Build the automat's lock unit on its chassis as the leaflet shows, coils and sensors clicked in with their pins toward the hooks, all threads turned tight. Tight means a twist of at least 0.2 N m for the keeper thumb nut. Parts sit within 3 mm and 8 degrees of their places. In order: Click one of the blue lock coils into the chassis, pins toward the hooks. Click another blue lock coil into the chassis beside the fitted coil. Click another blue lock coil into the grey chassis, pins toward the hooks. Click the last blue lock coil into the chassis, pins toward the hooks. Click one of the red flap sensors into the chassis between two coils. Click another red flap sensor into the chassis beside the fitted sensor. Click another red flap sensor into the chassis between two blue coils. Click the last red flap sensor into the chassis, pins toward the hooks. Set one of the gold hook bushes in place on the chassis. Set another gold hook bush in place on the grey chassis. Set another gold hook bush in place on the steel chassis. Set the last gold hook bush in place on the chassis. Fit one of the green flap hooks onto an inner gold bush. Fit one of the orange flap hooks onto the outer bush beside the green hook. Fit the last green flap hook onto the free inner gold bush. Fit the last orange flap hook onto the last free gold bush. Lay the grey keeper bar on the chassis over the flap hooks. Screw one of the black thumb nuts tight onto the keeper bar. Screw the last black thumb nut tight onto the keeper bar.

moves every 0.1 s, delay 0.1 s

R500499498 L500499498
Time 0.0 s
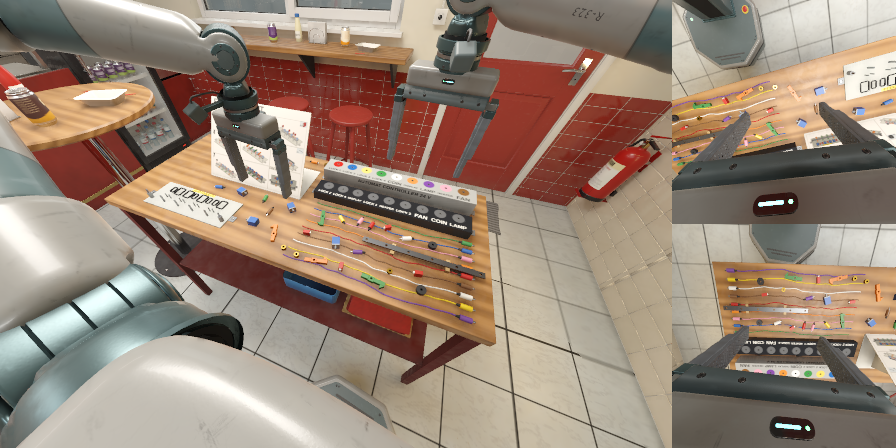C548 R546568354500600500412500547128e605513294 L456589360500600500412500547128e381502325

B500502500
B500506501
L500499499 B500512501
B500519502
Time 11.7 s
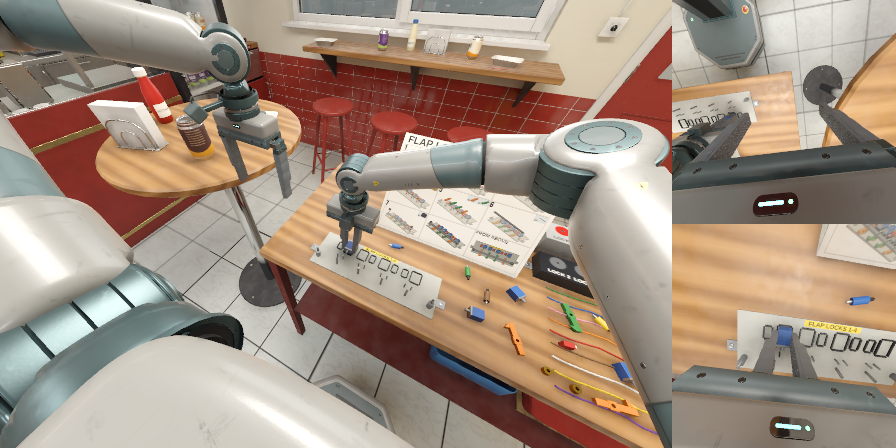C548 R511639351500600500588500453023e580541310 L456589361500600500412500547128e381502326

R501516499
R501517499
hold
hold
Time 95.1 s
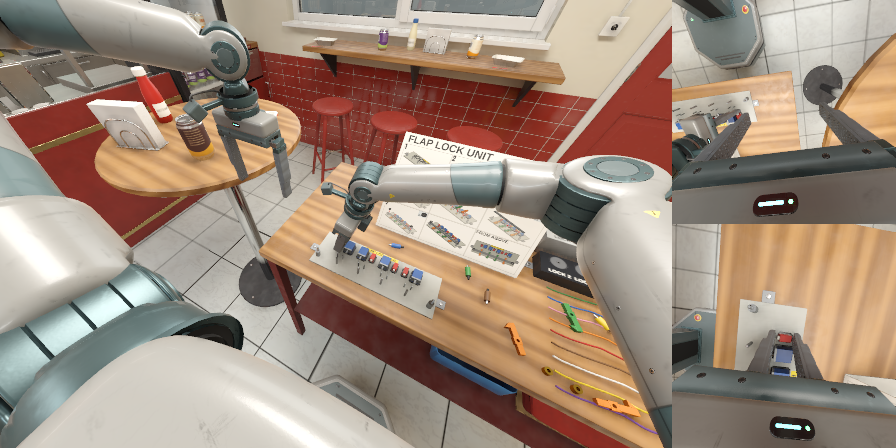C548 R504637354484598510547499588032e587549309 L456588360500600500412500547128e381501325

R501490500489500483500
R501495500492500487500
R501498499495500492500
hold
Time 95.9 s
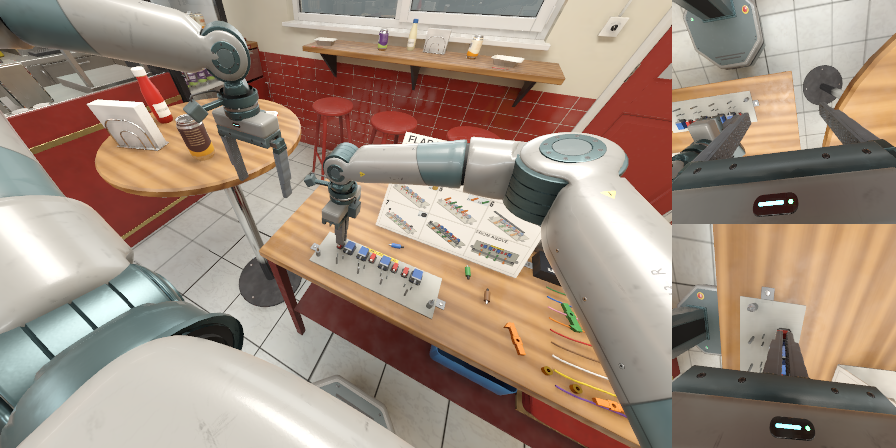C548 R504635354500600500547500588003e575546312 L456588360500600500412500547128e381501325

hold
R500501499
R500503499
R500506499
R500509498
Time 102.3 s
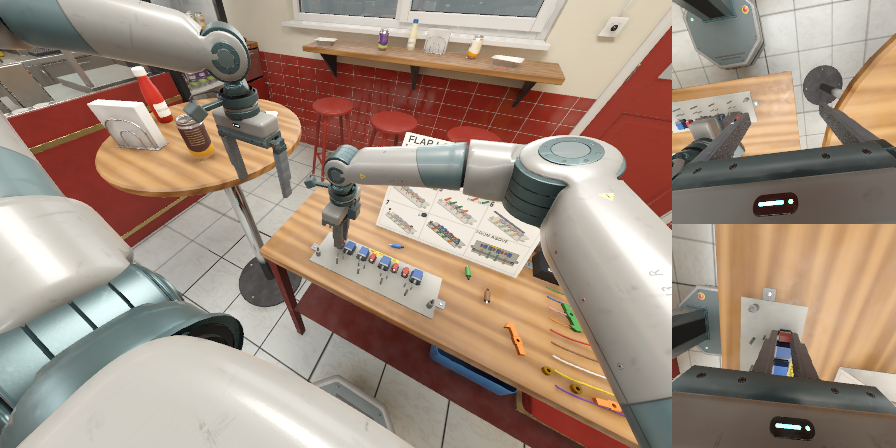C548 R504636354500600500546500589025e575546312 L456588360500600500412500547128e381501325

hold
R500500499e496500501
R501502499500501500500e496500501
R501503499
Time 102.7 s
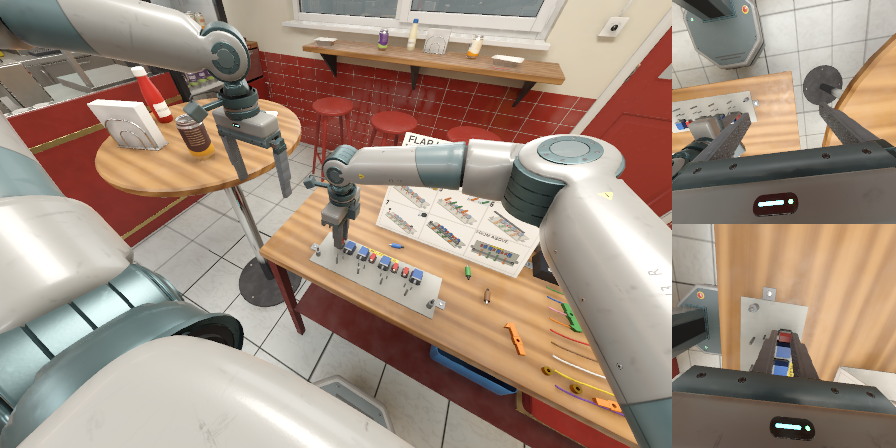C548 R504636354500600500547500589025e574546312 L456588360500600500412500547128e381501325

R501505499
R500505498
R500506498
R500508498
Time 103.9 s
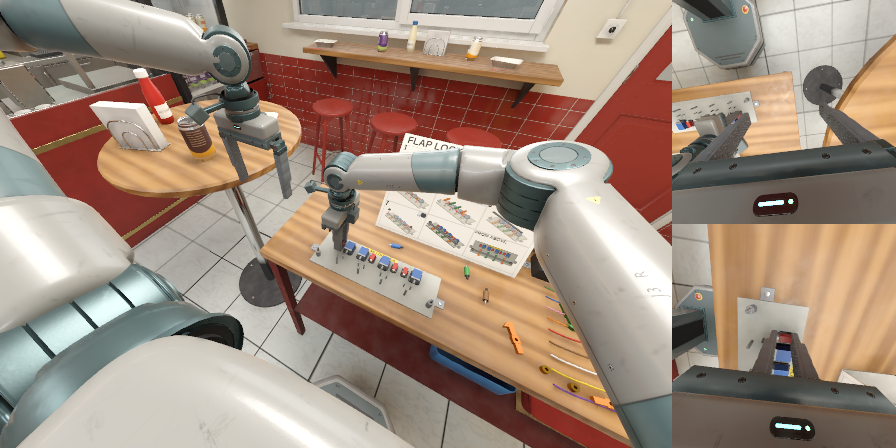C548 R504640355500600500548500588025e574548313 L456589361500600500412500547128e381501327

R501507499
R500501499500500500510
R500499499500500500508
hold
hold
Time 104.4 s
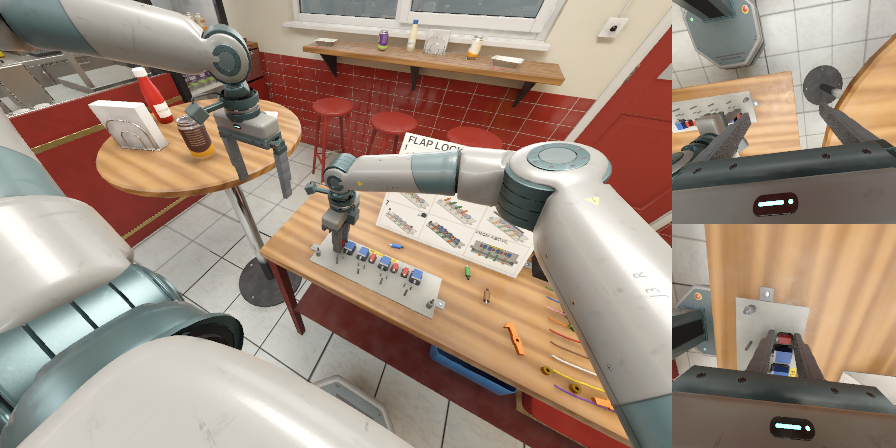C548 R504641354500600500548500588033e574548311 L456589361500600499412500547128e381501325

hold
R501498498
hold
hold
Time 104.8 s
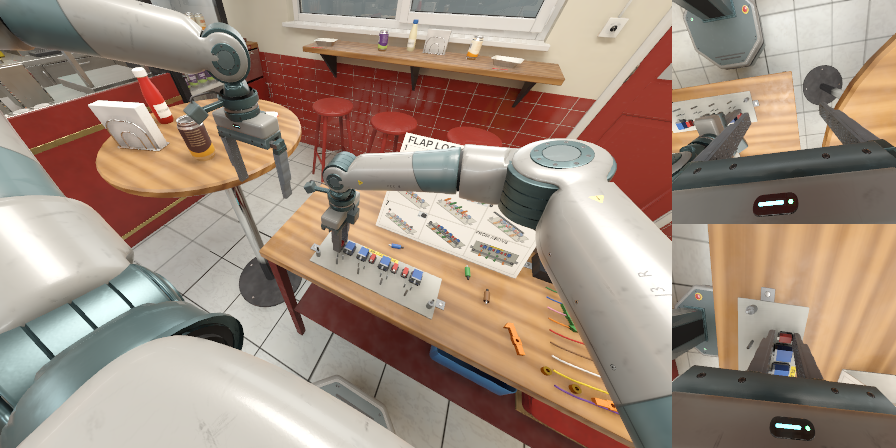C548 R504640354500600500547500588033e574548312 L456589360500600500412500547128e381501326

hold
R501488498500500500497 L494499494
R503477495 L486499488
R518468485500501500500 L472499479
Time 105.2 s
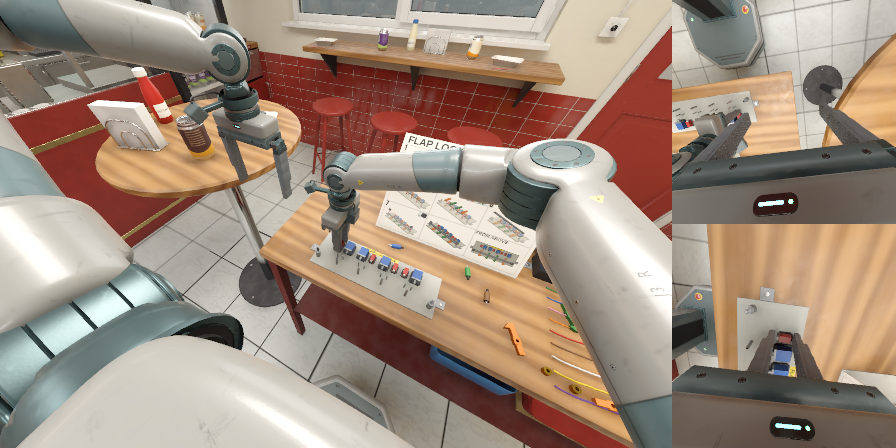C548 R504639354500600500547500588030e574546311 L455589360500600500412500547128e379502324

R535469471500502500500 L462499472
R554477459500504500500 L460499471e454555475
R564486450500504500500 L466499473
R570494446500505500500 L475499480
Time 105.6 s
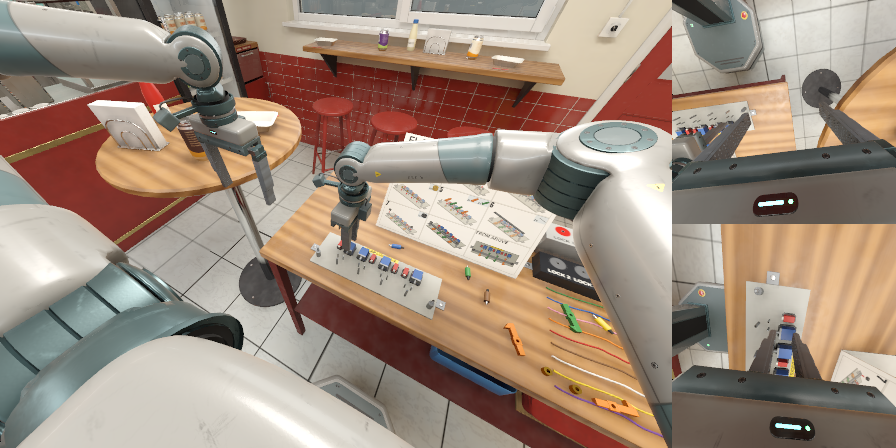C548 R515630346500600501550499587030e591538307 L444589352501600500412501547128e366518316

R572498445499505500500e572486465 L483500486
R573500444499505500500 L489500491
R573500443499504500500 L492500493
R573500443499504500500
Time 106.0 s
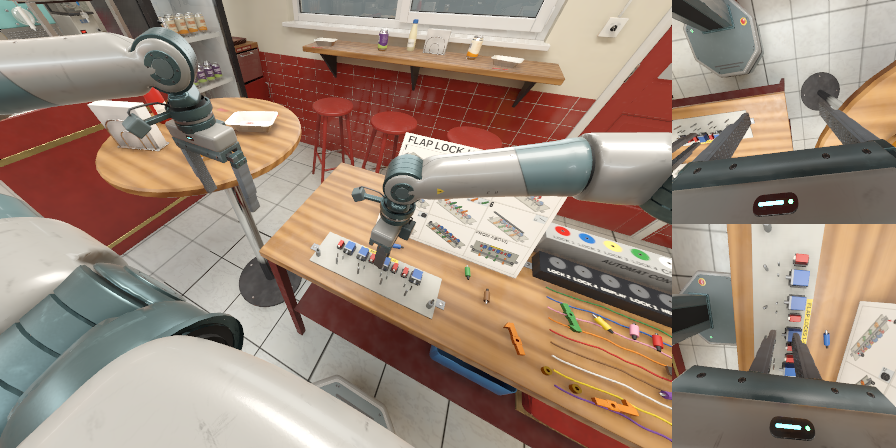C548 R538629330500600501554499584030e614534295 L439589348501600500412501547128e361528314

R572500443499504500500e566495445
R573500443499505500500e563496439
R572500443499505500500e561496433
R572500443499505499500e559500427
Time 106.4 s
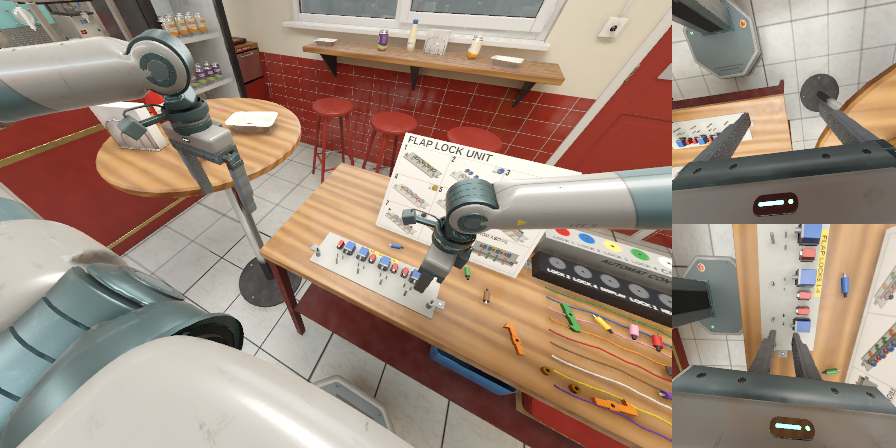C548 R560629313500600501558499582030e636532276 L438589348500600500412500547128e360529314

R572500444499505499500e555501421
R572500444499505499500e550502415
R572500444499504500500e545504407
R572500444499504500500e540506400
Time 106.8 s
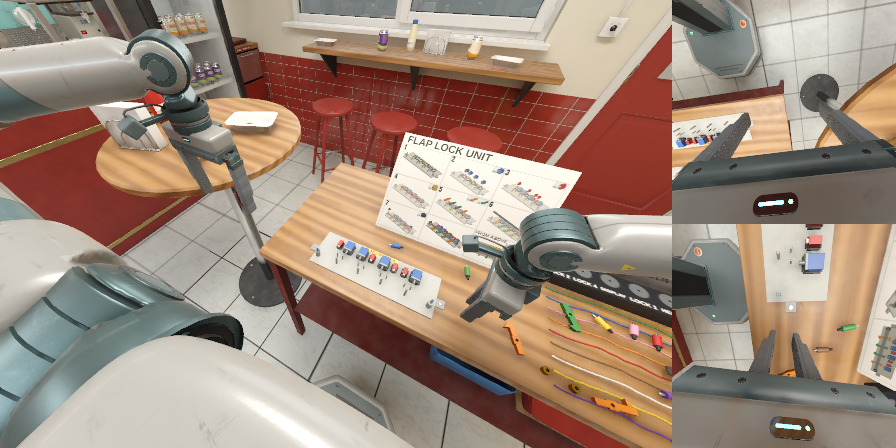C548 R583629296500600501562499578030e653533250 L437589348500600500412500547128e360529314

R572500443499504500500e532510396
R572500444499505499500e524513394
R570501445499505499500e516516394
R564505449499504499500e507519405
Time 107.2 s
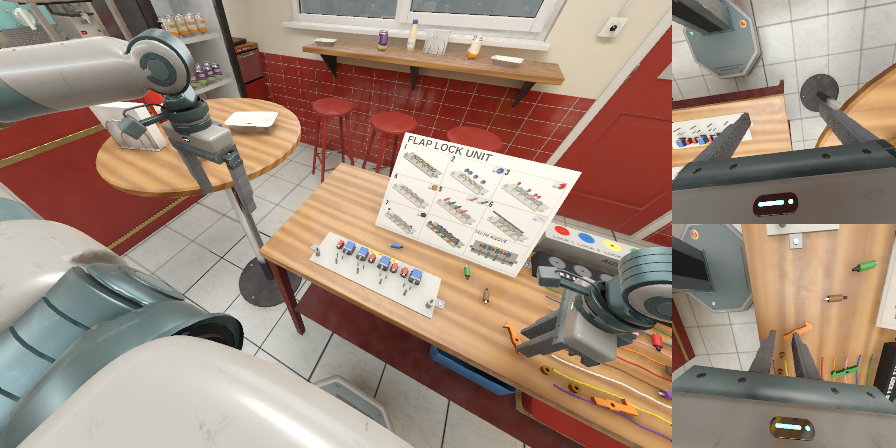C548 R606629279499600501566500575030e663536216 L437589348500600500412500547128e360529314

R555510456499504499500e502519419
R538514470e500518446
R522517483e500516472
R509515493e501514490
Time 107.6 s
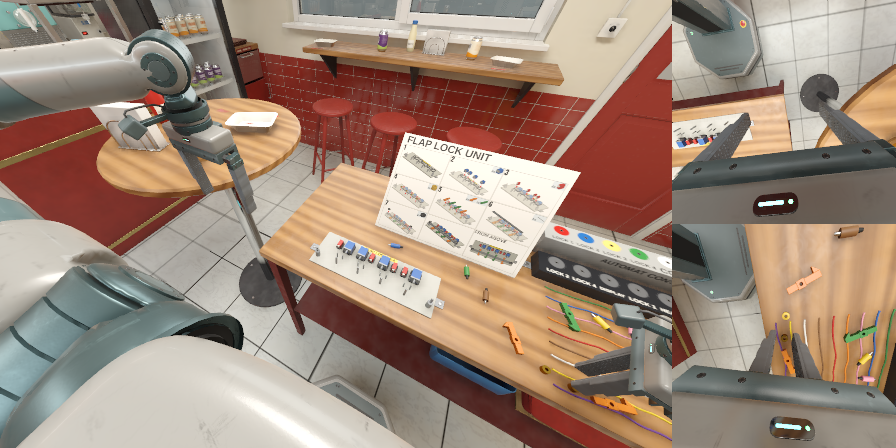C548 R623633267500600500569500573030e663543195 L437589348500600500412500547128e360529315

R503511498
R500505499500500500500
R500502499
hold
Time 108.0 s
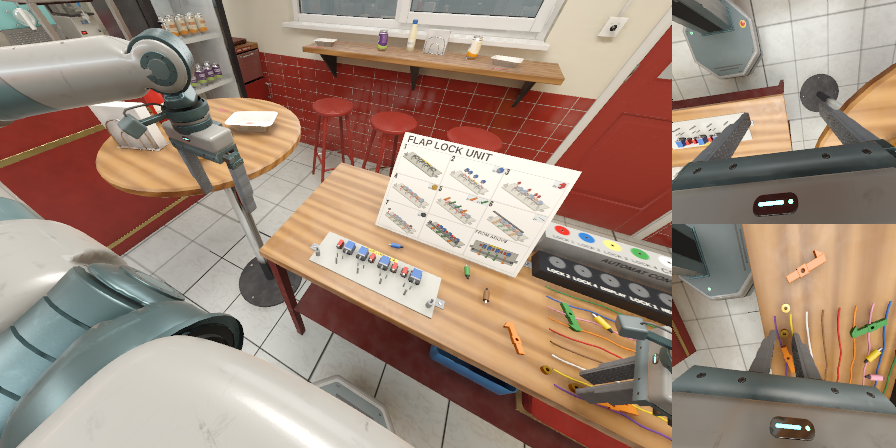C548 R624636266500600500569500573030e663545194 L437588348500600500412500547128e360528314

hold
hold
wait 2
R499499500 L499498498
L498498498
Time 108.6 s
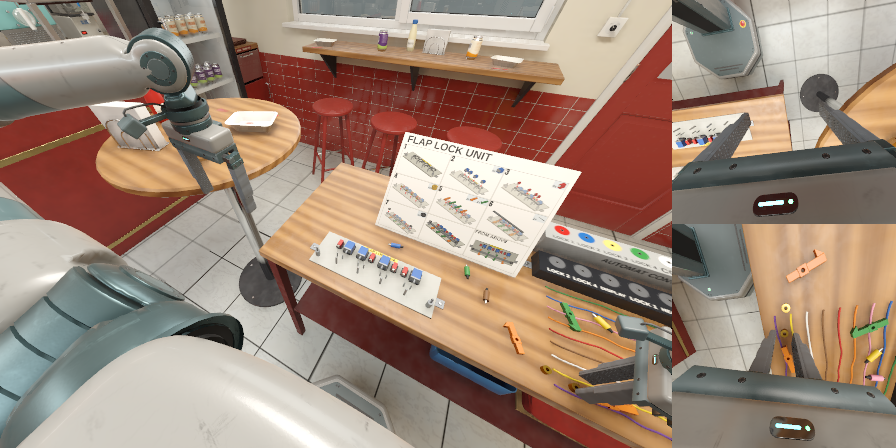C548 R624636266500600500569500573030e663545194 L437588348500600500412500547128e360528314

hold
hold
hold
R500507500
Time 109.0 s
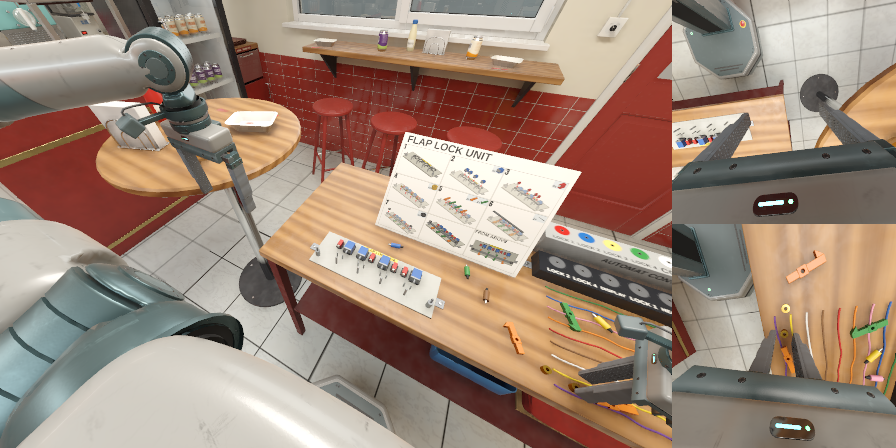C548 R624636266500600500569500573030e663545194 L437588348500600500412500547128e360529314

R500514500
R500518500
R500517499
R500512499
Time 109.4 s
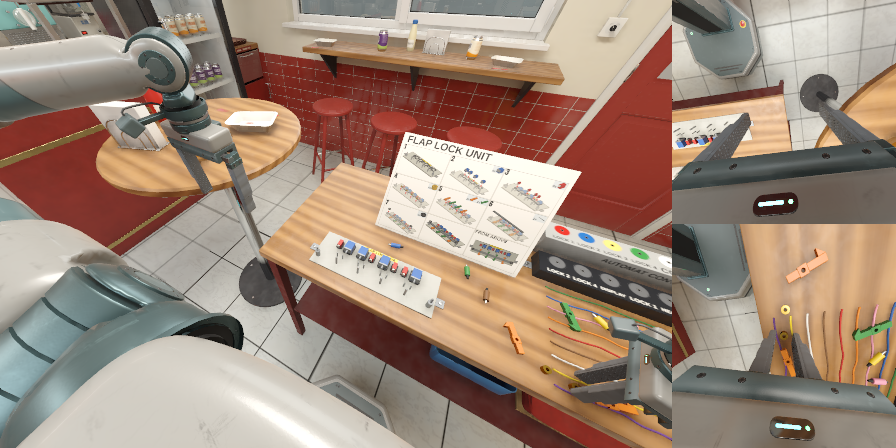C548 R624640266500600500569500573030e664546196 L437588348500600500412500547128e360529314

R500507499
hold
R500501499
hold
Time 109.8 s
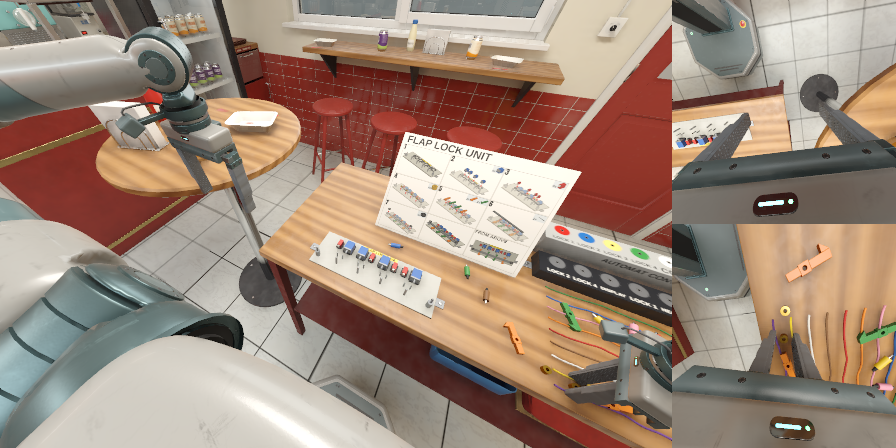C548 R624642266500600500569500573030e664547196 L437588348500600500412500547128e360529314

R499500499500500500470
hold
hold
R500499499
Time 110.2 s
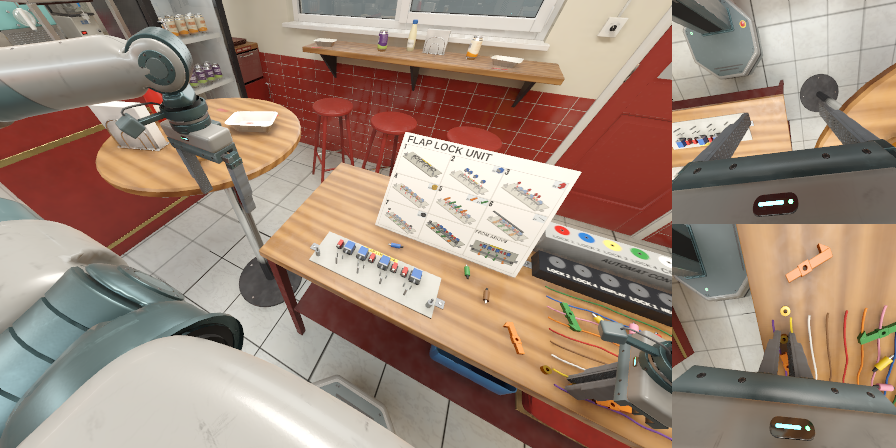C548 R624642266500600500569500573014e664547197 L437588348500600500412500547128e360529314

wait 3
R500489499
R498478500
R488464507500503500500
R474459515500508500500
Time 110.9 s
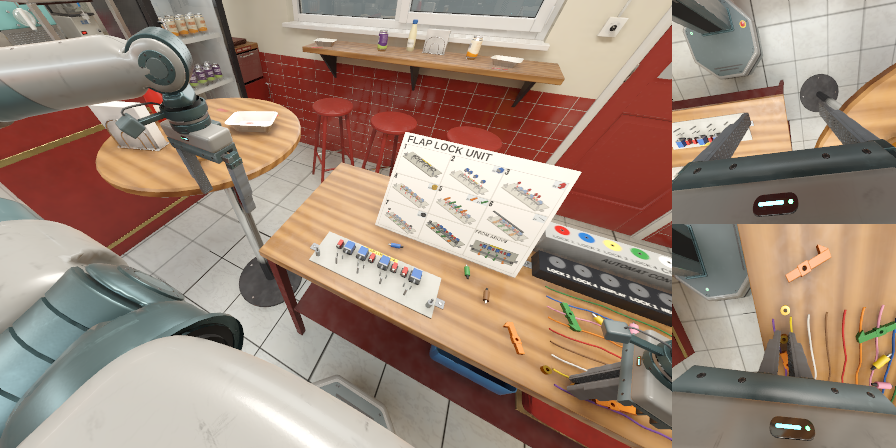C548 R624639266500600500569500573014e663546196 L437588348500600500412500547128e360529314

R456465527500513500500e501476555
R441477535500518500500e498477579
R431488542500521500500e493480597
R426495544500522500500e485486605
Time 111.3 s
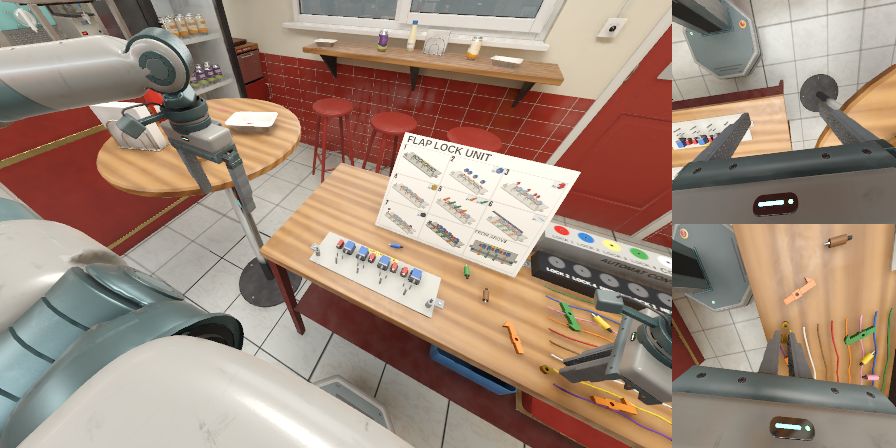C548 R610629275500600500579500562014e663539217 L437588348500600500412500547128e360529315

R425497544500523500500e477490606
R425498544501523501500e467493603
R425498544501523501500e461495598
R426498544501523501500e455497592
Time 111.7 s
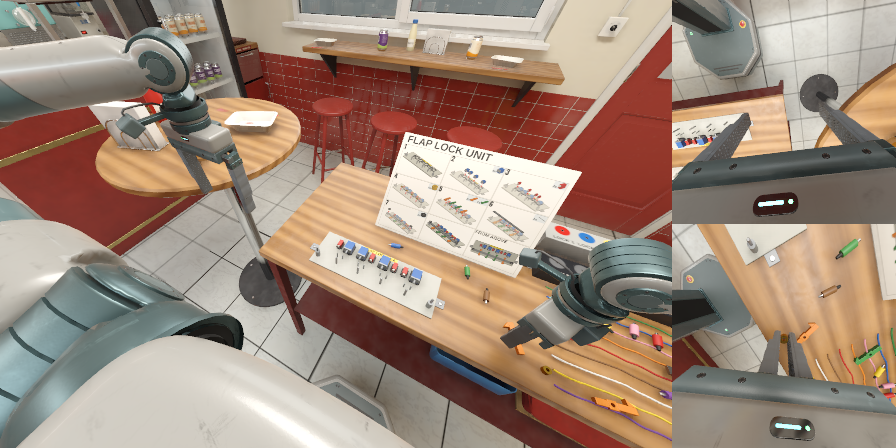C548 R584628290501600500593499538014e654535250 L437588348500600500412500547128e360529314

R426498544501523501500e450499586
R426498544501523501500e445501580
R426498544501523501500e440502574
R426497544501523501500e436502568
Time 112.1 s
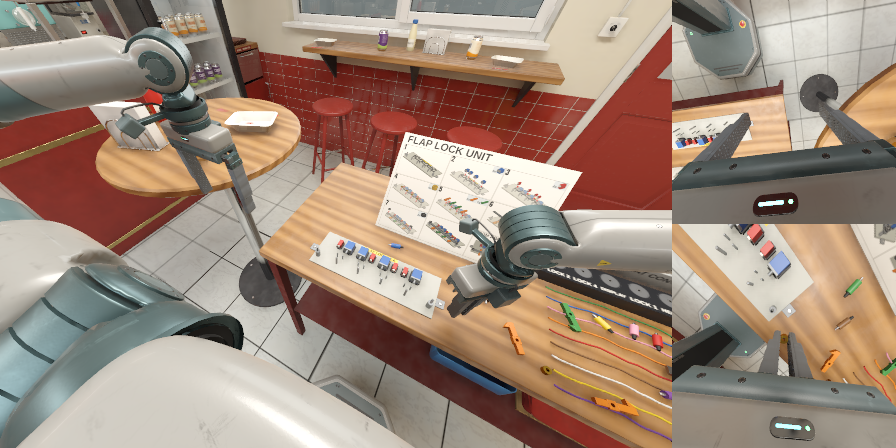C548 R564628303501600500599499517014e636535277 L437588348500600500412500547128e360529314

R426497543501522501500
R426497544501522501500
R426498544501522500500
R428499543501522500500
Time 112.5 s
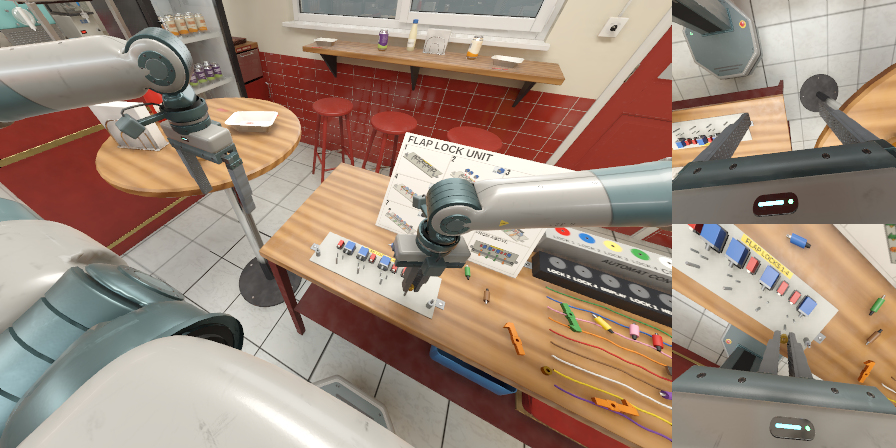C548 R540627317500600500600500492014e615536295 L437588348500600500412500547128e360529314

R434502539501520500500e435508537
R445506533501517501500e444508528
R463511522501512501500
R481514511
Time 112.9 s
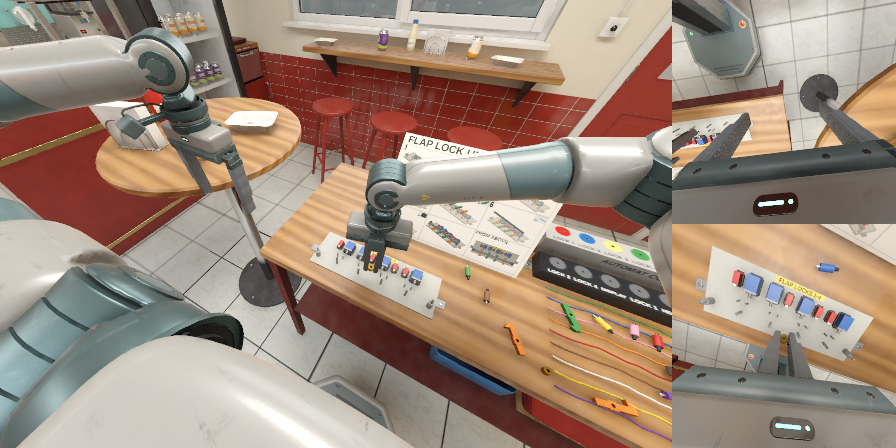C548 R518629330501600499595499470014e596539305 L437589347500600500412500547128e360529313

R493512504
R499509500
R500505499
hold
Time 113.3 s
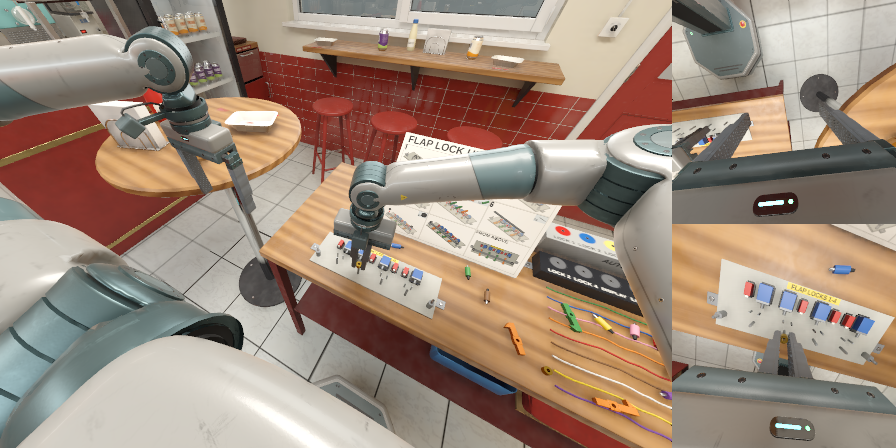C548 R516632331500600500594500467014e594541306 L437588347500600500412500547128e360529314

hold
hold
hold
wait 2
R501499498
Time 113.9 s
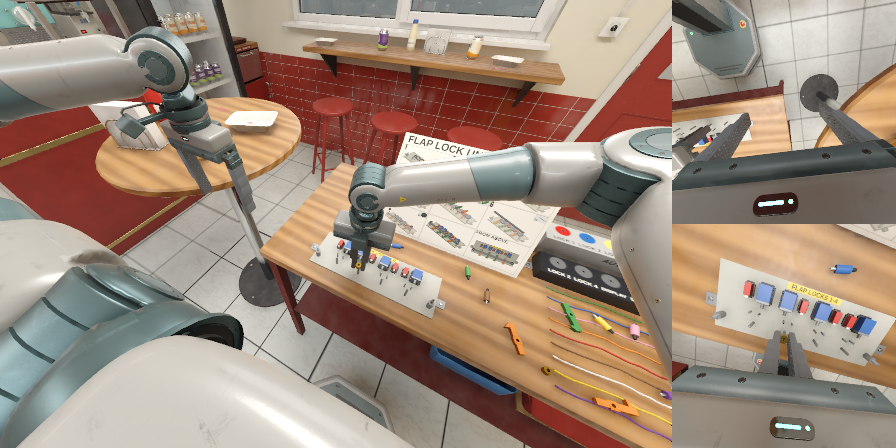C548 R516632331500600500595500467014e594541306 L437588348500600500412500547128e360529314

hold
R502499498
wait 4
R500499499
R500500499
R500502499
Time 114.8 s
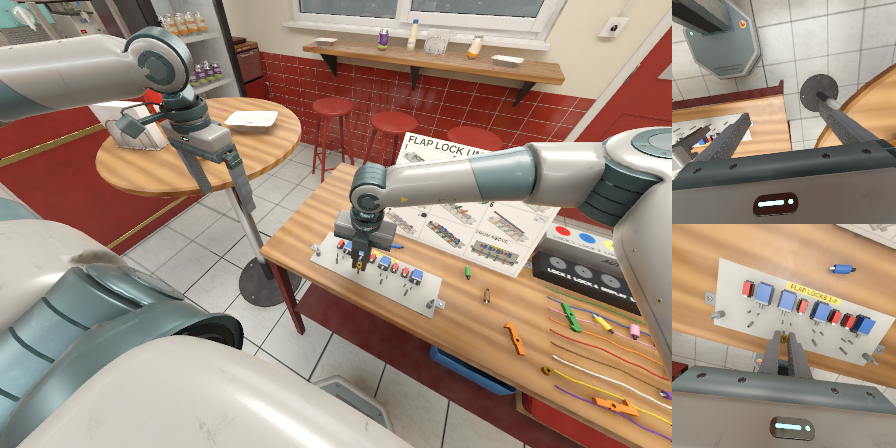C548 R517633331500600500594500467014e594541306 L437588348500600500412500547128e360529314

R500504499
R500506499
R500506499
R500507499
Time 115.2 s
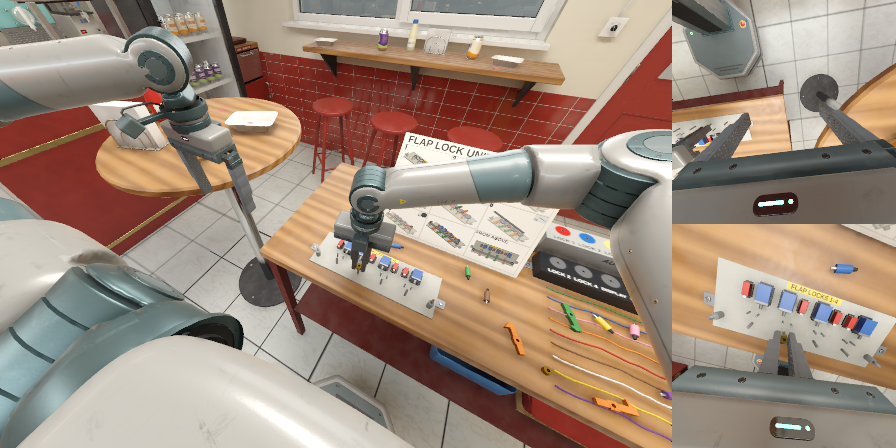C548 R517634331500600500595500467014e594542306 L437588348500600500412500547128e360529314

R500507499
R500507499
R500507499
R500507499
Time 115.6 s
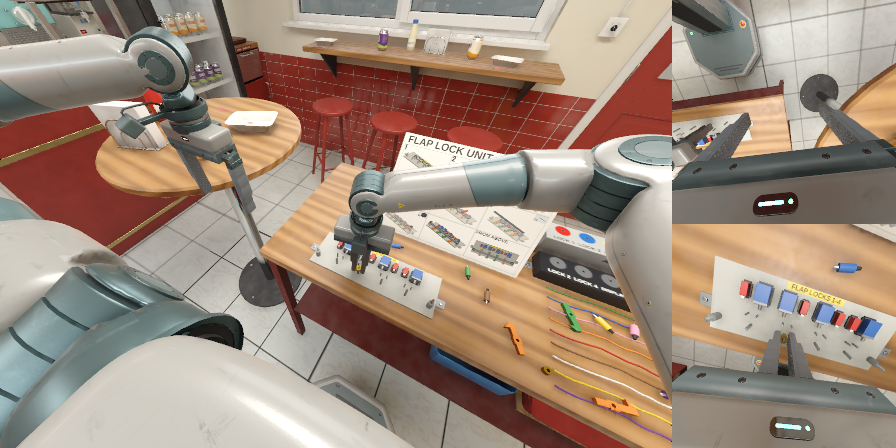C548 R516637331500600500595500467014e594544307 L437588348500600500412500547128e360529314

R500507499
R501506499
R501506499
R501506499
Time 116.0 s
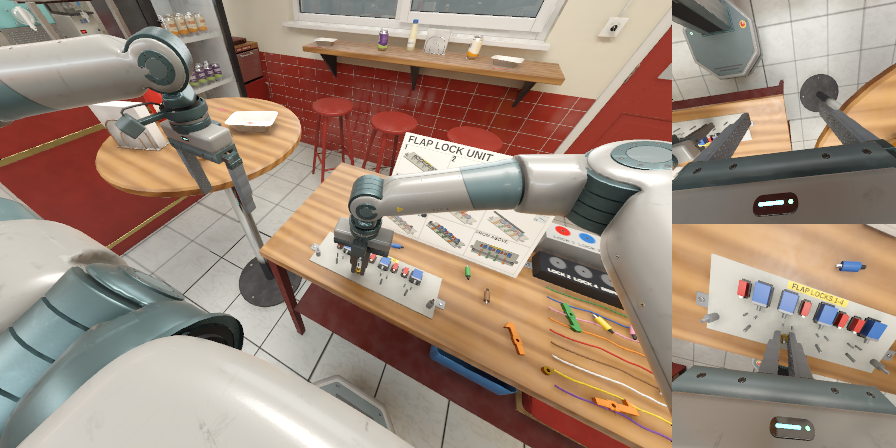C548 R516639331500600500595500467014e594546307 L437588348500600500412500547128e360529314

R500506499
R500505499
hold
hold
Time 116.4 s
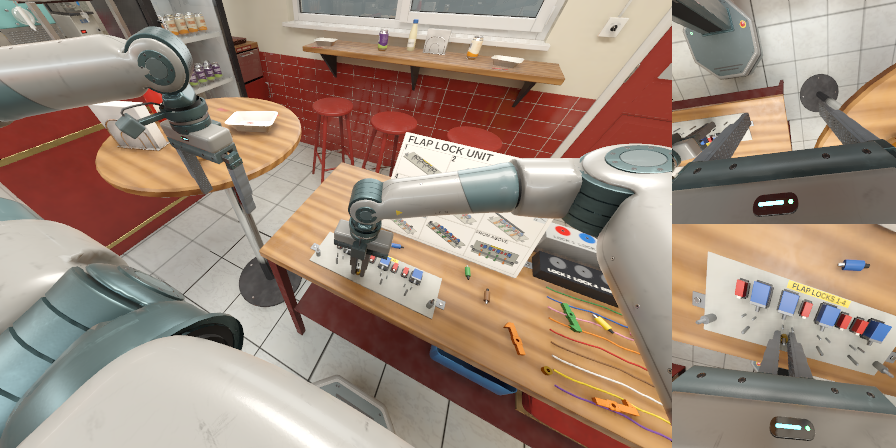C548 R516641331500600500595500467014e593547307 L437588348500600500412500547128e360529314

hold
hold
R500499499500500500510
R500499499500500500509
hold
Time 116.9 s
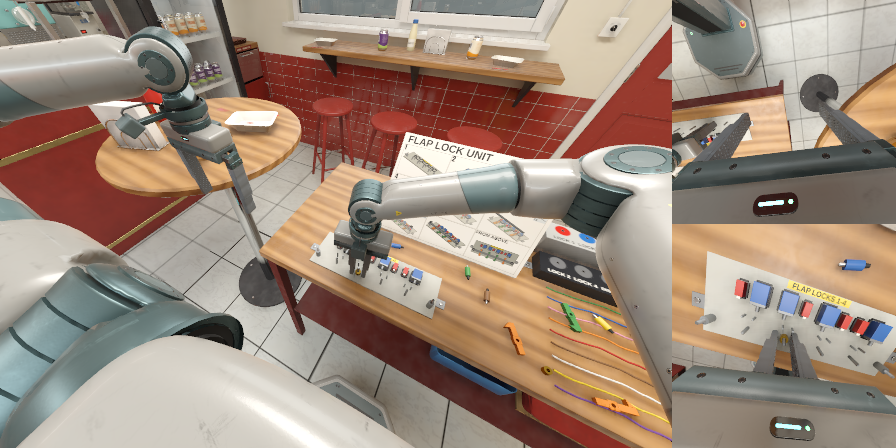C548 R516641331500600500594500467023e593547307 L437588348500600500412500547128e360529314

hold
R501499498
hold
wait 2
R500489499500500500507
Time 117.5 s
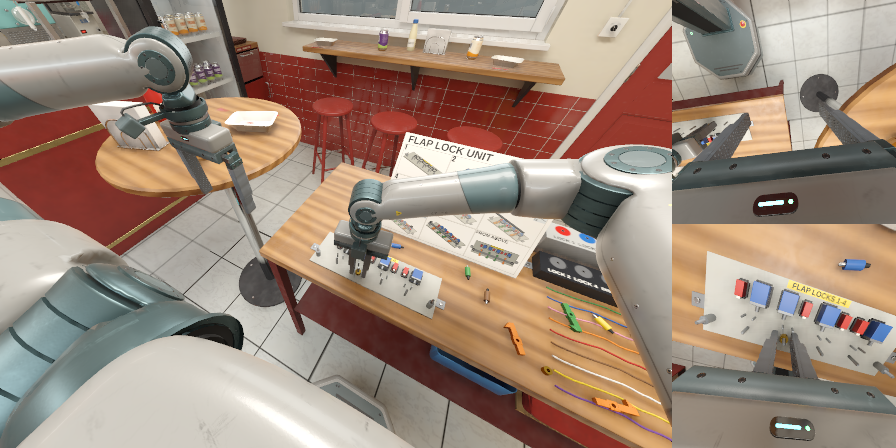C548 R517641331500600500595500467023e594547307 L437588348500600500412500547128e360529314

R503478497
R515467490
R531464480
R550472469
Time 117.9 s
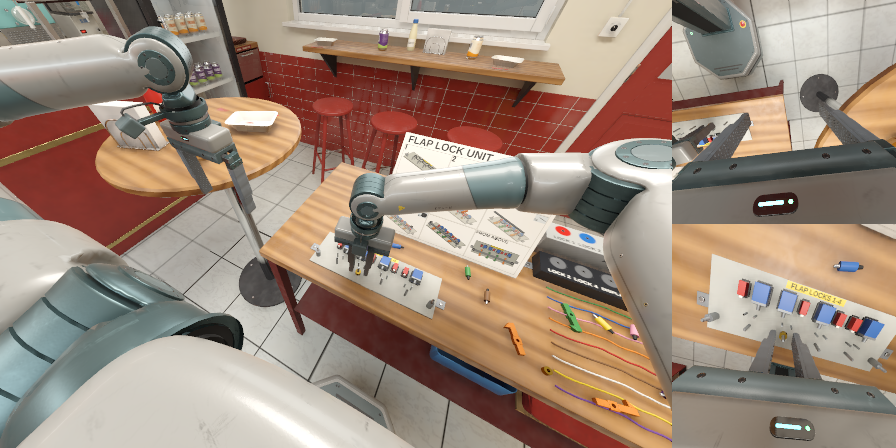C548 R520633329500600500595500467030e598541305 L437588347500600500412500547128e360529313

R563482461
R571493456e566488459
R573497454
R574499454
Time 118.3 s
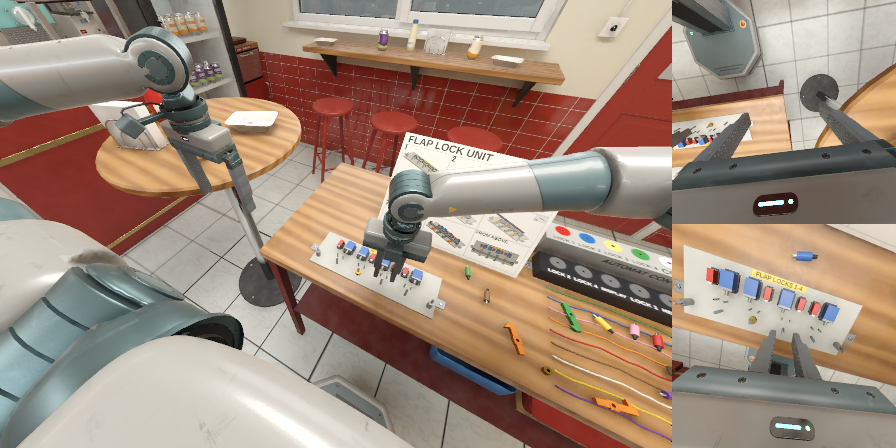C548 R538629319500600500594500467030e618537293 L437588348500600500412500547128e360529314

R573499453
R574500453e563496435
R574499453
R574500453
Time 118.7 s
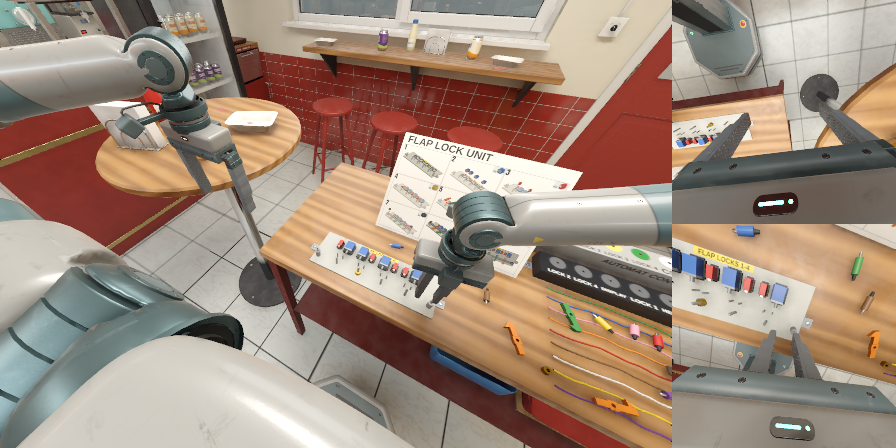C548 R564629303500600500595500467030e639535273 L437588348500600500412500547128e360529314

R574499454
R574500454e548502410
R574499454e541502405
R574500453e533504402
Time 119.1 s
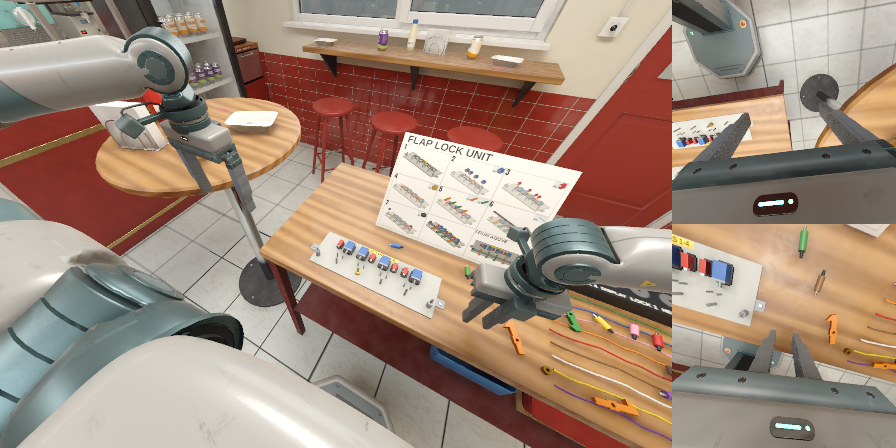C548 R587629290499600500595501467030e656536245 L437588348500600500412500547128e360530314

R572501454e527508399
R565506458e518512410
R554511465e510515428
R536515477e505514455
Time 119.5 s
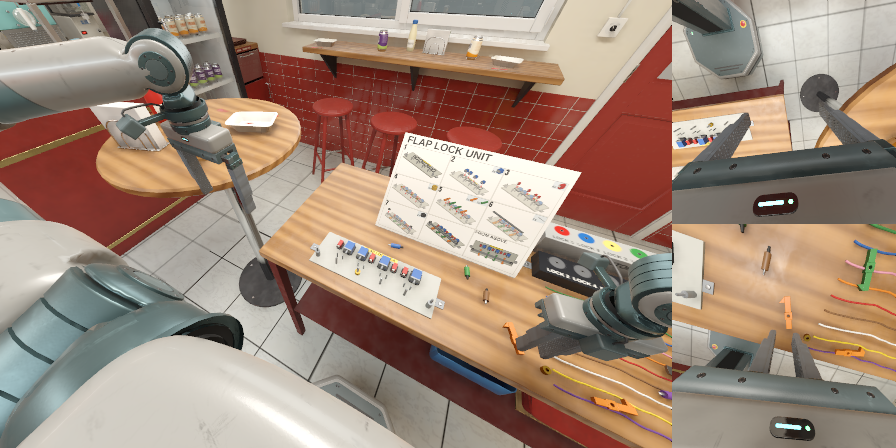C548 R607630278499600500595501467030e663540216 L437589348500600500412500547128e359530314

R520516487e502510479
R508513495
R502510498
hold
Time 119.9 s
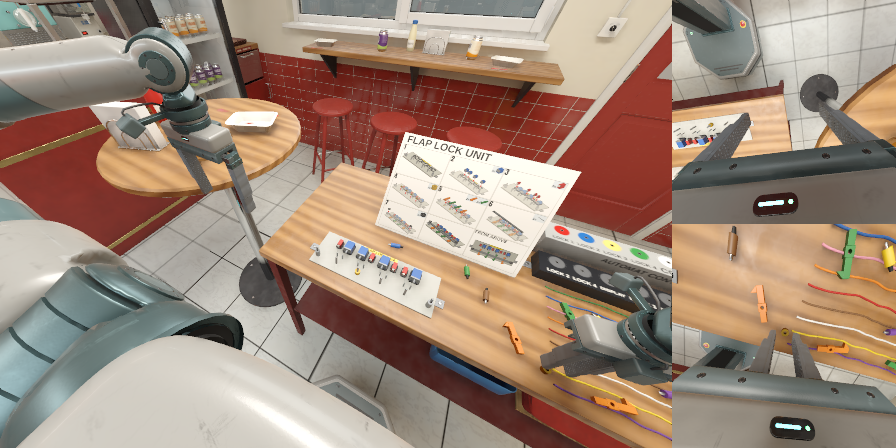C548 R614635274500600500595500467030e664543210 L437589348500600500412500547128e360529314

hold
hold
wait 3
R499499500
hold
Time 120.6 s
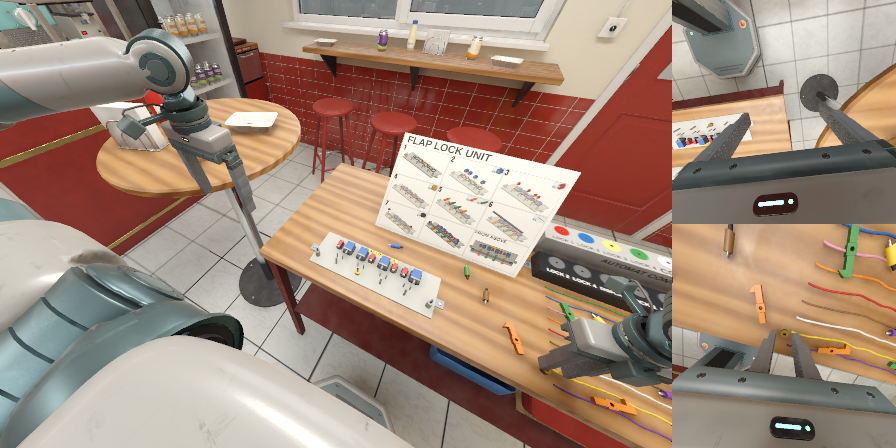C548 R614636274500600500595500467030e664543210 L437589348500600500412500547128e360530314

hold
hold
R500500499
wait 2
R500507498
R501513498
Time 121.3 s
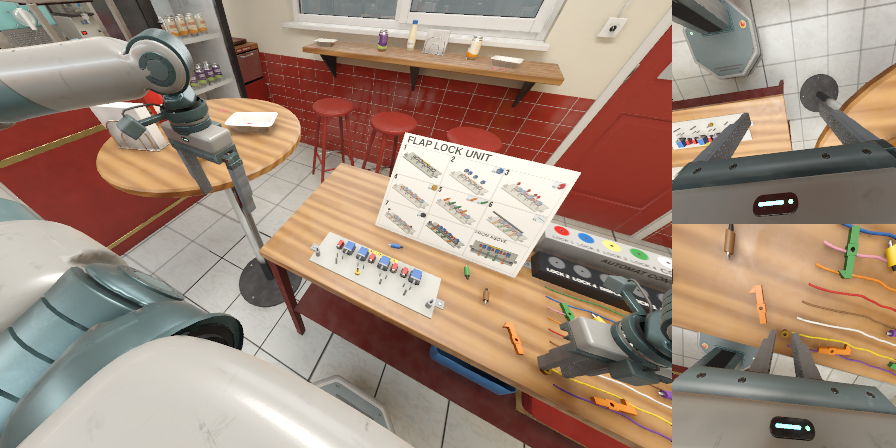C548 R614637274500600500595500467030e664543211 L437589348500600500412500547128e360530314

R501518498
R501517499
R500512499
R500508499
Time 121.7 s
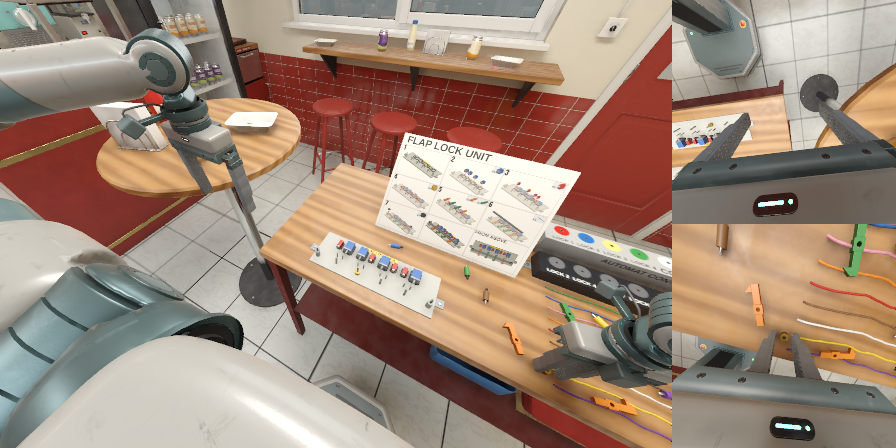C548 R614642274500600500595500467030e664546212 L437589348500600500412500547128e359529314

hold
hold
hold
R500499499501500500470
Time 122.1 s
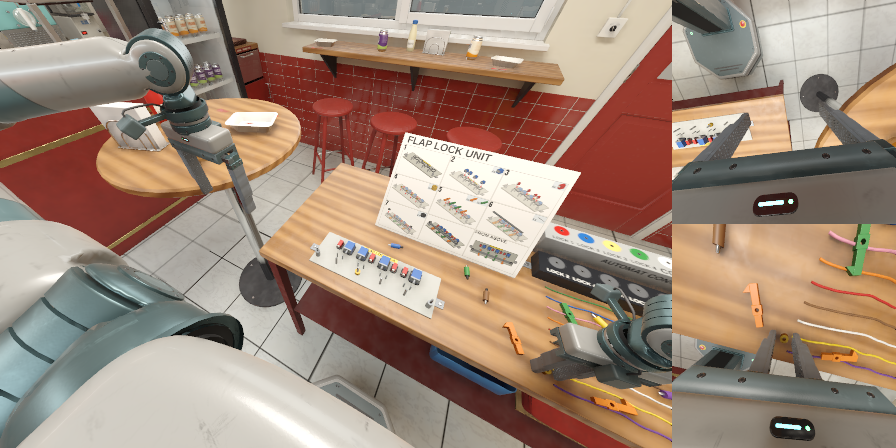C548 R614643274500600500595500467030e664547212 L437589348500600500412500547128e360530314

hold
hold
hold
hold
hold
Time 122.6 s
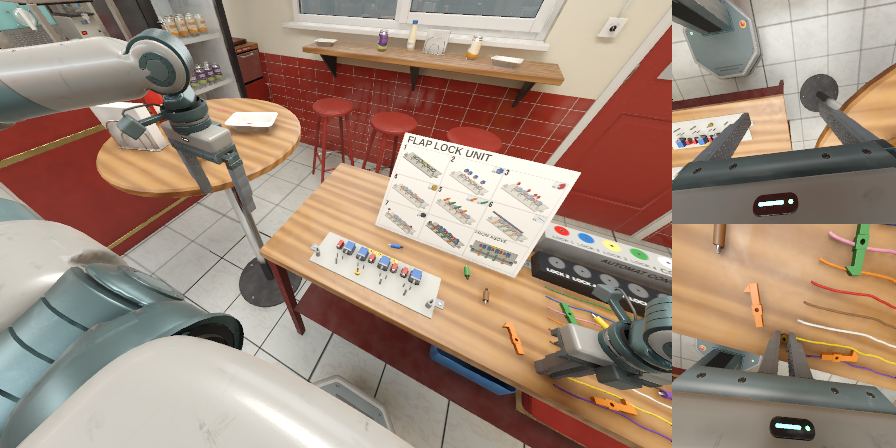C548 R614643274500600500595500467014e664547211 L437589348500600500412500547128e360530314

R499490499
R498479500
R488465506e498480510
R476458514
R457464525
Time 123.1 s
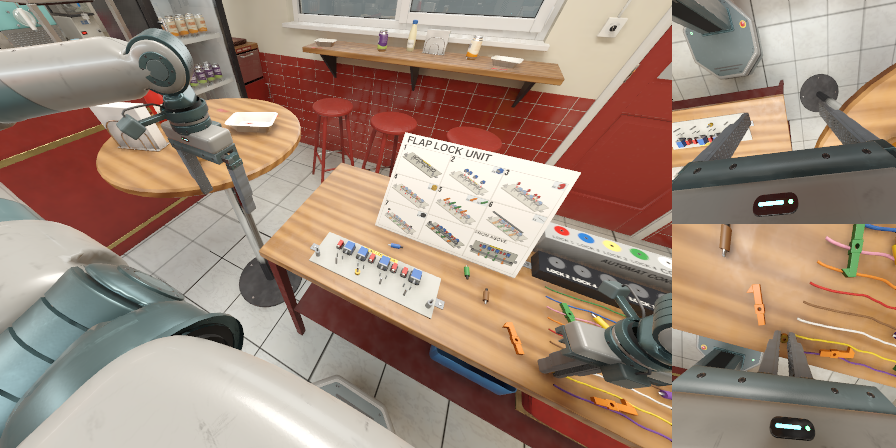C548 R612636275500600501594500467014e663542213 L437588348500600500412500547128e359529314

R443476534499500500500
R432488540e478484596
R428494543e469487601
R426496543e463490598
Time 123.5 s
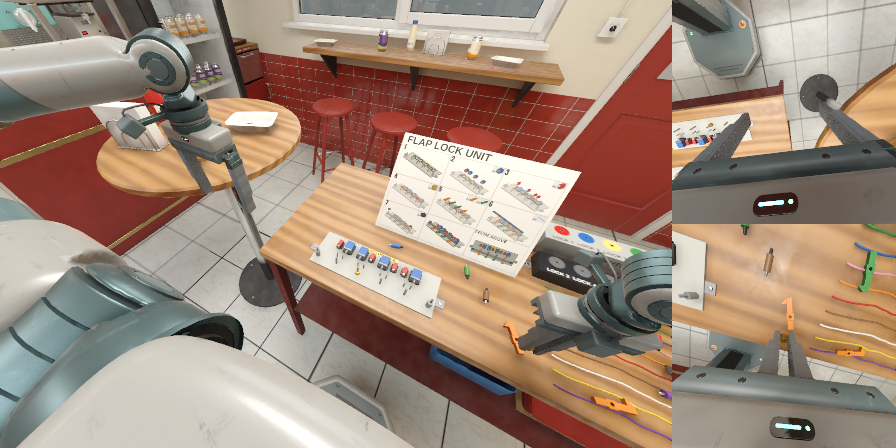C548 R592628287501600500594499467014e658536240 L437588348500600500412500547128e360529314

R426497543e455494594
R426497542e451496587
R426497543
R426497543
